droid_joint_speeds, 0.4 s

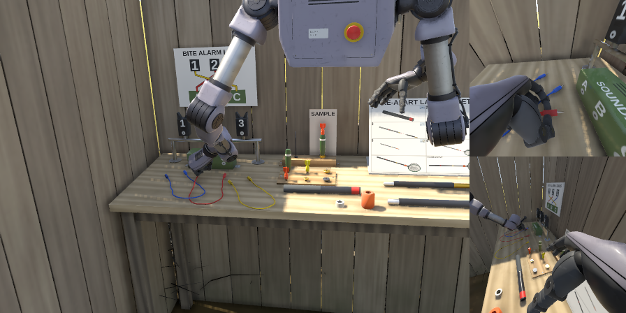R joints -4 11 137 69 -109 -9, 298 -123 304, -41 32 -85, 52 85 7, 96, tips 15 -12 123, 26 105 124, 5 106 125, -16 106 122, -40 102 103. L joints -28 26 81 -25 -51 153, 251 572 30, 51 11 -86, 36 -93 9, 0, tips 14 -34 108, 22 -55 109, 5 -44 65, -12 -41 58, -27 -38 53. Torso joints 675. Base. Camera -1261 -185 696, 87 35 -34, 35 -93 -6

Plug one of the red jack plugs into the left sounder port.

[0.00, 0.00, 0.00, 0.00, 0.00, 0.00, 0.00, 0.000, 0.000, 0.000, 0.000, 0.000, 0.000, 0.000, 0.000, 0.000, 0.000, 0.000, 0.000, 0.000, 0.000, 0.000, 0.25, 0.19, -0.35, 0.30, 0.13, -0.14, 1.00, 0.000, 0.002, 0.000, 0.000, -0.002, 0.000, 0.000, -0.003, -0.002, 0.000, -0.005, -0.003, -0.001, -0.003, -0.001, 0.000, 0.000, 0.000, 0.000]
